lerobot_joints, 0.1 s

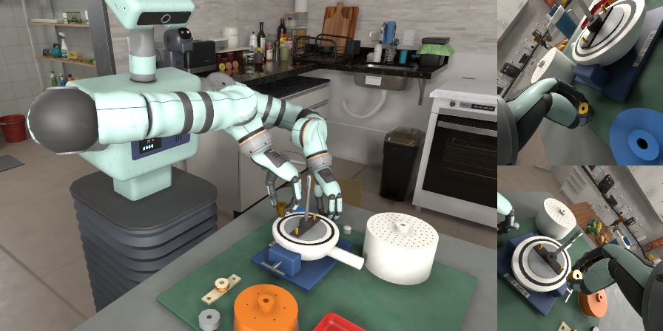R joints 106 48 -81 110 -141 92 -122, 505 -29 146, 0 0 -100, 100 9 0, 14, tips 13 24 104, 20 50 105, 5 52 106. L joints 53 57 -42 118 75 -90 71, 502 162 33, 0 0 -100, -94 34 0, 13, tips 12 -25 104, 20 -53 105, 5 -50 105. Torso joints 239. Base. Camera 848 -534 491, -59 70 -40, 76 65 0
{"right_j1.pos": 106.0, "right_j2.pos": 47.7, "right_j3.pos": -81.2, "right_j4.pos": 110.4, "right_j5.pos": -141.2, "right_j6.pos": 91.9, "right_j7.pos": -122.1, "right_grip.pos": 17, "right_thumb_x.pos": 13.3, "right_thumb_y.pos": 24.3, "right_thumb_z.pos": 104.3, "right_index_x.pos": 19.7, "right_index_y.pos": 50.3, "right_index_z.pos": 105.1, "right_middle_x.pos": 5.4, "right_middle_y.pos": 51.6, "right_middle_z.pos": 105.7, "left_j1.pos": 52.7, "left_j2.pos": 56.6, "left_j3.pos": -42.1, "left_j4.pos": 118.4, "left_j5.pos": 74.9, "left_j6.pos": -89.6, "left_j7.pos": 70.6, "left_grip.pos": 16, "left_thumb_x.pos": 11.9, "left_thumb_y.pos": -25.5, "left_thumb_z.pos": 104.3, "left_index_x.pos": 20.2, "left_index_y.pos": -52.7, "left_index_z.pos": 105.3, "left_middle_x.pos": 4.8, "left_middle_y.pos": -50.1, "left_middle_z.pos": 105.0, "t1.pos": 238.5, "forward.pos": 0.0, "left.pos": 0.0, "turn_left.pos": 0.0}

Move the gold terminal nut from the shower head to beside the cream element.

{"right_j1.pos": 101.2, "right_j2.pos": 55.7, "right_j3.pos": -79.2, "right_j4.pos": 121.9, "right_j5.pos": -142.4, "right_j6.pos": 88.5, "right_j7.pos": -124.2, "right_grip.pos": 0, "right_thumb_x.pos": 14.3, "right_thumb_y.pos": 37.3, "right_thumb_z.pos": 100.3, "right_index_x.pos": 18.9, "right_index_y.pos": 45.7, "right_index_z.pos": 103.5, "right_middle_x.pos": 5.2, "right_middle_y.pos": 44.1, "right_middle_z.pos": 102.8, "left_j1.pos": 52.5, "left_j2.pos": 56.4, "left_j3.pos": -42.2, "left_j4.pos": 118.2, "left_j5.pos": 74.6, "left_j6.pos": -89.4, "left_j7.pos": 70.4, "left_grip.pos": 1, "left_thumb_x.pos": 12.8, "left_thumb_y.pos": -37.4, "left_thumb_z.pos": 101.1, "left_index_x.pos": 19.3, "left_index_y.pos": -46.2, "left_index_z.pos": 103.3, "left_middle_x.pos": 5.4, "left_middle_y.pos": -46.1, "left_middle_z.pos": 103.1, "t1.pos": 239.8, "forward.pos": 0.0, "left.pos": -0.1, "turn_left.pos": 0.0}
